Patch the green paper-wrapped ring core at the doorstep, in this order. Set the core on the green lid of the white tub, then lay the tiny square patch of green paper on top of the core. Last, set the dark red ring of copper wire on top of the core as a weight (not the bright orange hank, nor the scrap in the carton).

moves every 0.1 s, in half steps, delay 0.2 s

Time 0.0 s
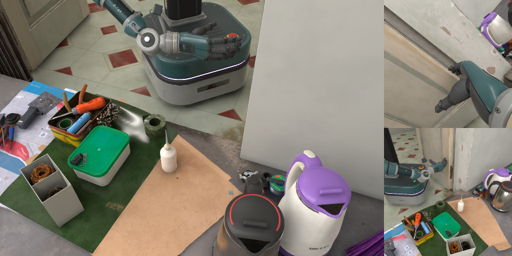C547 R525627466583500555555499417096t515488623i521606624m504606625r487607622l472604602e418587502

hold
R498500499499502502500
R492500498500504504500
R483498493502510510500
R476498490501514514500
R466498487501520519500
R458498485502524522500
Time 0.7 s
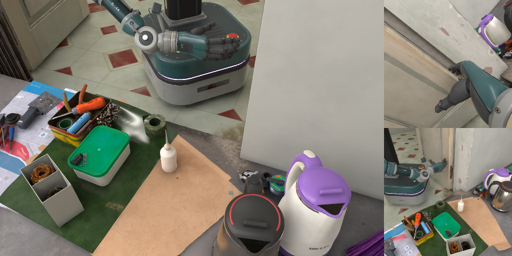C547 R522627465586505550550503414096t515488623i521606624m504606625r487607622l472604602e415584504

R453496482503526524500
R453496482504526527500
R456496481504528527500
R456498481502528526500
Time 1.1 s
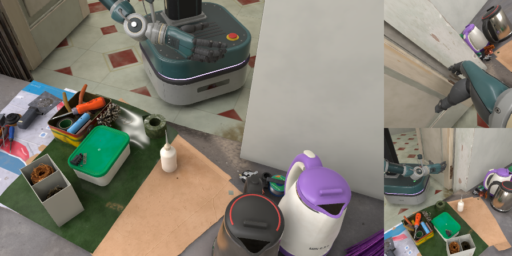C547 R513627460592520535533512406096t515488623i521606624m504606625r487607622l472604602e406576509

R456498481502528526500
R456498481502528526500
R456498481505526525500
R457498482505526525500
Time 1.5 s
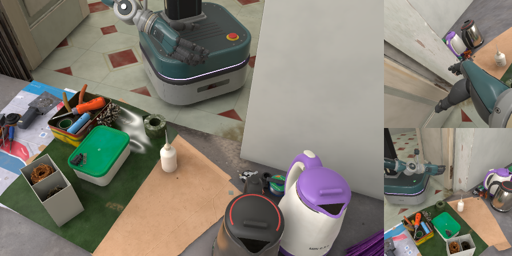C547 R504628456591537517511518402096t515488623i521606624m504606625r487607622l472604602e400568514

R458498480502528526500
R458498480502528526500e486478509
R458498480502528526500e487478500
R459496479502526526500e490482497
